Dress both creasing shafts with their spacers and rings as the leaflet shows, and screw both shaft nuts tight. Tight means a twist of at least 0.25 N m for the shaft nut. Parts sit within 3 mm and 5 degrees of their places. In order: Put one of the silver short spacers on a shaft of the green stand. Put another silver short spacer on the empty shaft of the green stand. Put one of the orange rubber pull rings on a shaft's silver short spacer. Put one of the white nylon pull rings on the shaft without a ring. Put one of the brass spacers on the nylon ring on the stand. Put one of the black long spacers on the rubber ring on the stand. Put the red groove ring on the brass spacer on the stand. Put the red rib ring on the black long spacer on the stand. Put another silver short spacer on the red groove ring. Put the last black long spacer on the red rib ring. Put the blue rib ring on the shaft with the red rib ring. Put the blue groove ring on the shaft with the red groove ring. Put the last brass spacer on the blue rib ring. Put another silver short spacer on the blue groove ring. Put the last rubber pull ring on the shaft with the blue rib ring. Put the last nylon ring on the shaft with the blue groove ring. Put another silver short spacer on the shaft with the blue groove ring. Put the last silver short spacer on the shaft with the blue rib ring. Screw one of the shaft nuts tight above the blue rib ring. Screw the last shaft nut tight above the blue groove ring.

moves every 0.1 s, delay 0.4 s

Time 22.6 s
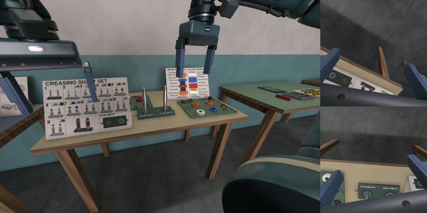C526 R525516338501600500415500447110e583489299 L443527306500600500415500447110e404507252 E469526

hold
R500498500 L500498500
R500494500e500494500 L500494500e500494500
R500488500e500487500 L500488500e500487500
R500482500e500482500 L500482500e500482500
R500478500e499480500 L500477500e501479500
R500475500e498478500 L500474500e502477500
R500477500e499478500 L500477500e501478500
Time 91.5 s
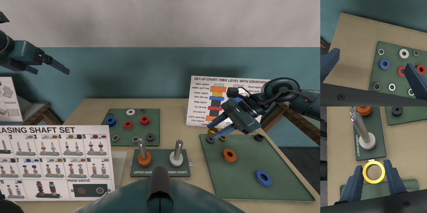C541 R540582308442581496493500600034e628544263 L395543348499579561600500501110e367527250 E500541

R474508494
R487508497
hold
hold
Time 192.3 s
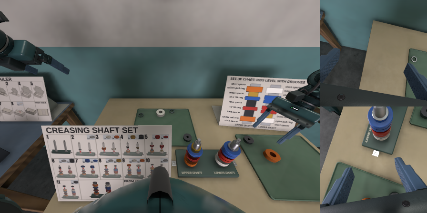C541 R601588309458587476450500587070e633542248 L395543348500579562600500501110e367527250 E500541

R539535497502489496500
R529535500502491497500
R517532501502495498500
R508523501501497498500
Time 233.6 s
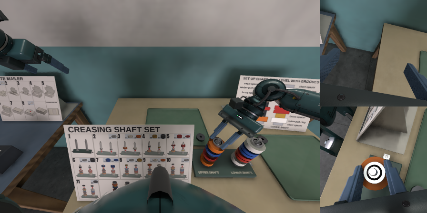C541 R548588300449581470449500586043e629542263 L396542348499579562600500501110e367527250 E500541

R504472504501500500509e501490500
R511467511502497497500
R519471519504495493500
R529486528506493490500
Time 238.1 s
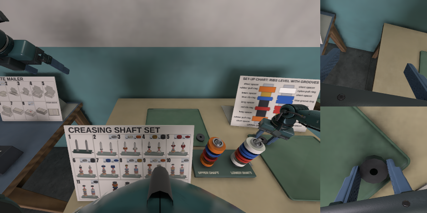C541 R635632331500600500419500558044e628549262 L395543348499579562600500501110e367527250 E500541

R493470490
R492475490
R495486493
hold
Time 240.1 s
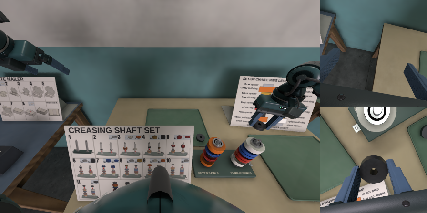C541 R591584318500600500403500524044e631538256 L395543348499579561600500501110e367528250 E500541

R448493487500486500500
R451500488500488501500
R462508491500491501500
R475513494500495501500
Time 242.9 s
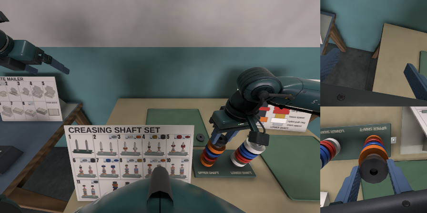C541 R550585301500600500402500482044e621537277 L395543348499579562600500501110e367528250 E500541

R500502501500556500500e501499499
R501502501500555500500
R501502500500555500500
R501502500500555500500e501497498
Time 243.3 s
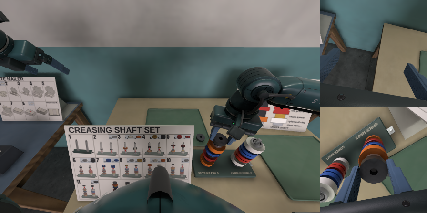C541 R550585301500600500414500552044e621536277 L395543348499579562600500501110e367528251 E500541

R501502500500555500500
R501502500500555500500
R501502500500556499500
R501502499499555499500e499497501
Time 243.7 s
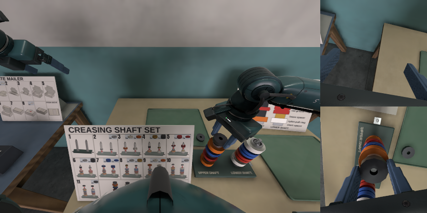C541 R550585301500600500480500598044e621535277 L396543348500579562600500501110e367528250 E500541

R501502499499555500500
R501502499499554500500
R501502499499555500500
R501502499499555500500e500496499
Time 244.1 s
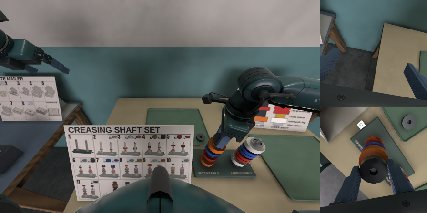C541 R550585302500600500557500582044e621534277 L396543348499579562600500501110e367528250 E500541

R500502499499555500500
R500502499499555500500
R500502499499555500500
R500502499499556500500
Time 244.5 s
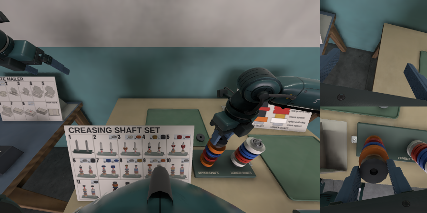C541 R550585302500600501599500515044e621533276 L395543348499579561600500501110e367528250 E500541

R500502499499555500500e501497499
R499502499499555500500
R499502499499555501500
R499502499499551501500
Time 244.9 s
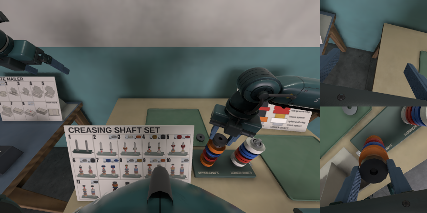C541 R550585302500600501578500438044e621533277 L395543348499579562600500501110e367528250 E500541

R499502499499532500500
R499502500500512500500
hold
hold
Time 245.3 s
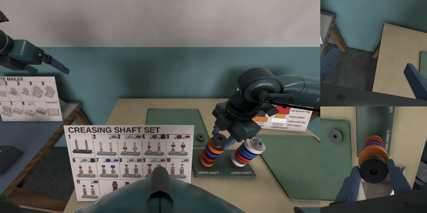C541 R550585302500600500511500401044e621532276 L395543348499579562600500501110e367528250 E500541

R499502500499500501514
R499502500499500501510
R500502500500500500500
hold
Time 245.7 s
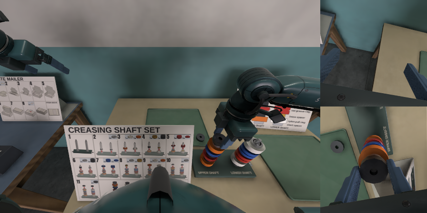C541 R550585302500600500501500400044e621532276 L395543348499579562600500501110e367528251 E500541

R500500499500497500500
R500500500500478500500e499496500
R500500500500457500500
R500499500500447500500
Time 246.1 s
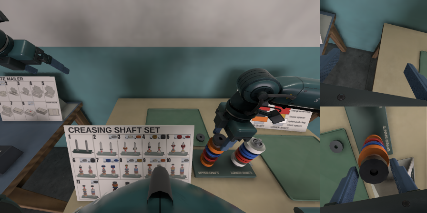C541 R550586301500600500501500400054e621532276 L395543348499579562600500501110e367528250 E500541

R500500500500445500500
R500500500501445500500
R500500500500445500500
R500500500500445500500e500499500
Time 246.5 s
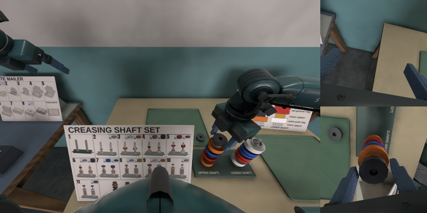C541 R550585301500600500552500414054e621532276 L395543348499579562600500501110e367528250 E500541

R500500500500446501500
R500500500500445501500
R500500500500445500500
R500500500501445500500
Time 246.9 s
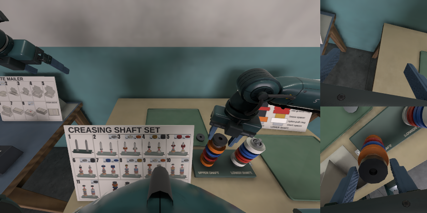C541 R550586301500600500598500480054e621533277 L395543348499579562600500501110e367528250 E500541

R500500500500446500500e499500501
R500500500500446500500
R500500500500445501500
R500501500500445501500
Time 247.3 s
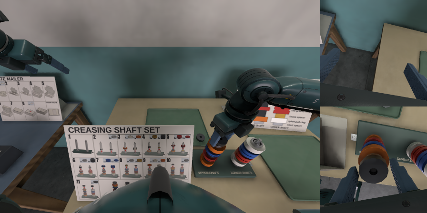C541 R550585301500600500581500558054e621534277 L395543348499579562600500501110e367528250 E500541

R500500500500446500500e500498500
R500500500500445500500
R500500500500445500500
R500500500500445500500
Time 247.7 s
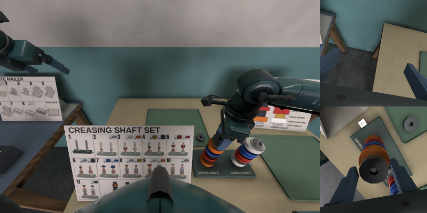C541 R550586301500600500513500599054e621535277 L395543348499579562600500501110e367528250 E500541

R500500500500445500500
R500500500500446500500e499500501
R500500500500446500500
R500500500500445501500
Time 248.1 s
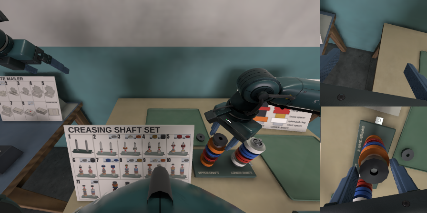C541 R550585301500600500436500577054e621535277 L395543348499579562600500501110e367528250 E500541

R500500500500445501500
R500500500500445500500e500499500
R500500500500446500500
R500500500500445500500
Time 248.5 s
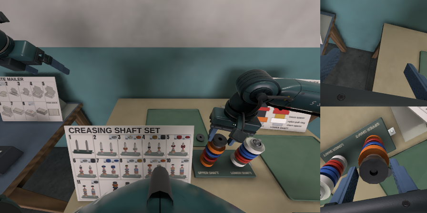C541 R550586301500600500400500506054e621537277 L395543348499579562600500501110e367528250 E500541

R500500500500449500500
R500500500500468500500
R500500500500489500500
hold
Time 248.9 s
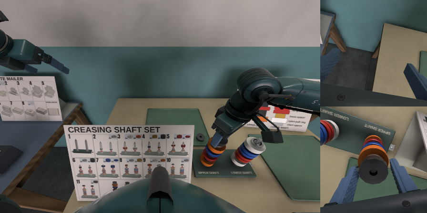C541 R550585301500600500428500431054e621537277 L395542348500579562600500501110e367528251 E500541

R500500500500500500480
hold
hold
hold
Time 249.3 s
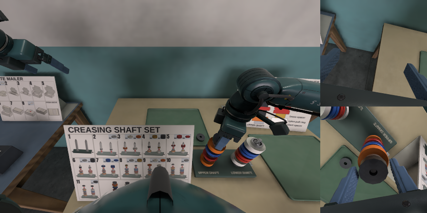C541 R550585301500600500451500413054e621537277 L396542348499579562600500501110e367528251 E500541

R500500500500504500500
R500500500500523500500
R500500500500543500500e500495499
R500500500500553500500
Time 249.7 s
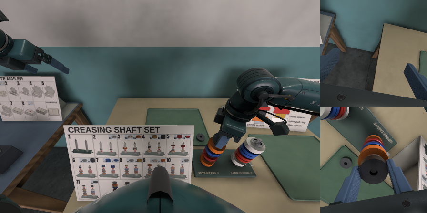C541 R550585301500600500451500413044e621537277 L395543348499579562600500501110e367528250 E500541

R500500500500555500500
R500500500500555500500
R500500500500555500500
R500500500500555500500e499496500
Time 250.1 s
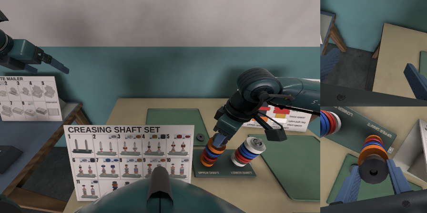C541 R550585301500600500413500451044e621536277 L395542348499579561600500501110e367528251 E500541

R500500500500554500500
R500500500499554500500
R500500500499555500500
R500500500499556500500
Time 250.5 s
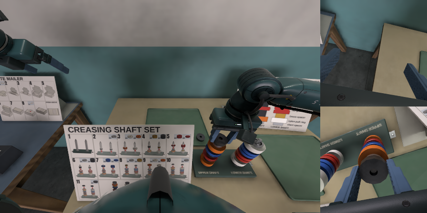C541 R550585301500600500405500530044e621536277 L396542348499579562600500501110e367528250 E500541

R500500500499555500500e501496499
R500500500499555500500
R500500500499555500500
R500500500499555500500
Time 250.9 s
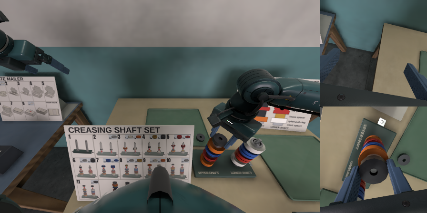C541 R550586301500600500457499590044e621536277 L395543348499579562600500501110e367528250 E500541

R500500500499554500500e500496500
R500500499499555500500
R500500499499556500500
R500500499499555500500
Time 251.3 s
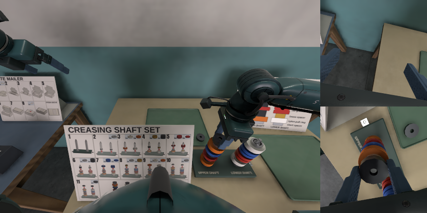C541 R550586301500600501537499593044e621535277 L395543348499579562600500501110e367528250 E500541

R500500499499555500500
R500500499499555501500e499496499
R500500499499554501500
R500500499499554501500
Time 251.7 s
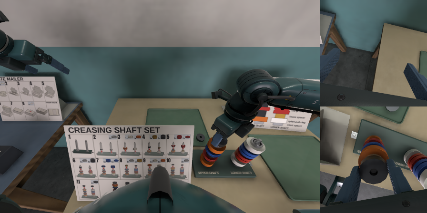C541 R550586301500600501593499536044e621534277 L395543348499579561600500501110e367528250 E500541

R500500499499555501500
R500500499500555501500
R500500499500555500500e500495499
R500500500500555500500
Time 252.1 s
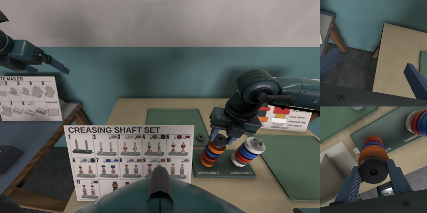C541 R550586301501600500590500456044e621533276 L395543348499579561600500501110e367528250 E500541

R500500500500551500500
R500500500500532500500
R500500500500512500500
hold
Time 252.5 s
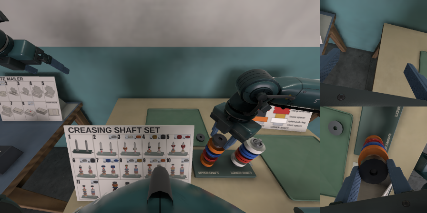C541 R550586301500600500529500404044e621532276 L395543348499579562600500501110e367528250 E500541

hold
R500500500500500500515
R500500500500500500510
hold
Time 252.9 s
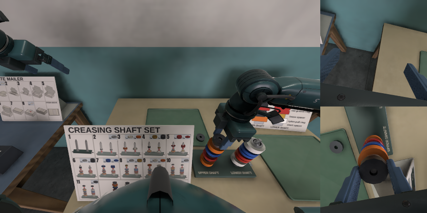C541 R550586301500600500500500400044e621532276 L396543348499579562600500501110e367528250 E500541

hold
R500500500500496500500
R500500500500477500500
R500500500500457500500
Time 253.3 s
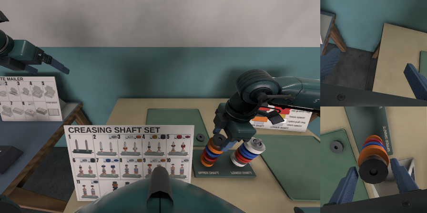C541 R550586301500600500500500400054e621532276 L395543348499579562600500501110e367528250 E500541

R500500500500447501500e500500499
R500500500500445501500
R500500500500445500500
R500500500500445500500
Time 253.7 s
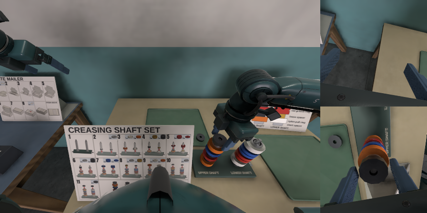C541 R550586301500600500533500406054e621532277 L395543348499579562600500501110e367528250 E500541

R500500500500445500500
R500500500501445500500e500501500
R500500500501446500500
R500500500500446500500
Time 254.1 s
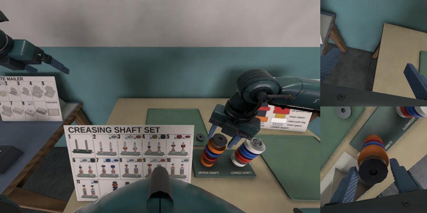C541 R550586301500600500592500460054e621533277 L395543348499579562600500501110e367528250 E500541

R500500500499445500500e501500500
R500500500500445501500
R500500500500445501500
R500500499500445500500
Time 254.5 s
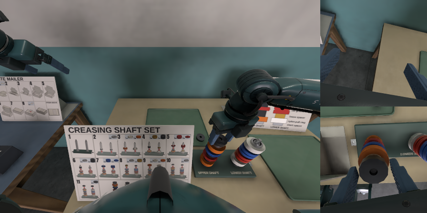C541 R550586301500600500592500540054e621534277 L396543348499579562600500501110e367528250 E500541

R500500500500445500500e499501501
R500500500500445500500
R500500500500446500500
R500500500500445500500e499500501
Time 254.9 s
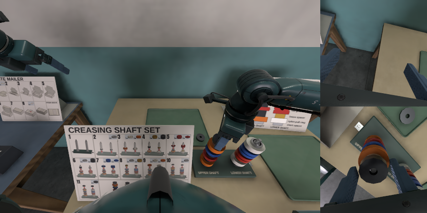C541 R550586301500600500533500594054e621535277 L395543348499579562600500501110e367528250 E500541

R500500500500445500500
R500500500500445501500
R500501500500445501500
R500500500500445500500e500498500
